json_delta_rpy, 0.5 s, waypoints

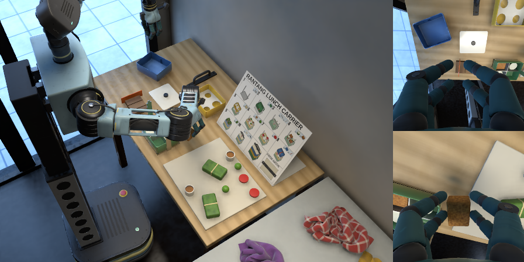R 474 -99 912, 0 0 -100, 48 -88 0, 34, tips 19 -25 131, 19 25 131, -19 27 131, -19 -27 132. L 464 305 1146, 0 0 -100, 17 -99 0, 15, tips 19 15 131, 19 -15 131, -19 -15 131, -19 15 131. Base. Camera 28 -1145 2312, 26 57 -78, 91 -41 0

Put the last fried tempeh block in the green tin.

{"right": {"position": {"x": -70.2, "y": 69.5, "z": 21.0}, "rotation": {"roll": 0.2, "pitch": 0.5, "yaw": 41.6}, "thumb": {"thumb_x": 0.0, "thumb_y": -0.2, "thumb_z": 0.0}, "index": {"index_x": 0.0, "index_y": 0.4, "index_z": 0.1}, "middle": {"middle_x": 0.0, "middle_y": -4.0, "middle_z": -0.7}, "ring": {"ring_x": 0.0, "ring_y": 3.5, "ring_z": -1.0}}, "left": {"position": {"x": -0.1, "y": 0.1, "z": 0.1}, "thumb": {"thumb_x": 0.0, "thumb_y": 0.6, "thumb_z": 0.0}, "index": {"index_x": 0.0, "index_y": 0.1, "index_z": 0.0}, "middle": {"middle_x": 0.0, "middle_y": 0.0, "middle_z": 0.1}, "ring": {"ring_x": 0.0, "ring_y": 0.1, "ring_z": 0.0}}, "base": {"forward": 0.2, "left": 0.0, "turn_left": 0.0}}
